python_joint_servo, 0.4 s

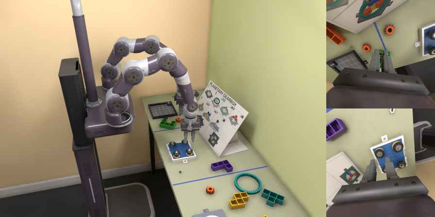R joints 4 32 28 101 0 19 -84, 418 -213 120, -1 0 -100, -99 17 1, 28. L joints -17 31 42 75 0 33 164, 461 67 120, -1 1 -100, -55 -84 0, 12. Torso joints 783. Base. Camera 27 -1323 1040, 19 83 -52, 97 -23 -2
right.servo_j([0.066, 0.558, 0.494, 1.760, -0.005, 0.339, -1.463])
right.gripper.move(0.028)
left.servo_j([-0.296, 0.547, 0.728, 1.304, -0.007, 0.567, 2.863])
left.gripper.move(0.012)
torso.move(0.783)
base.move(0.000, 0.000, 0.000)

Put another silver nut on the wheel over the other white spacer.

right.servo_j([0.066, 0.558, 0.494, 1.760, -0.004, 0.338, -1.464])
left.servo_j([-0.329, 0.553, 0.724, 1.298, -0.006, 0.572, 2.934])
left.gripper.move(0.000)
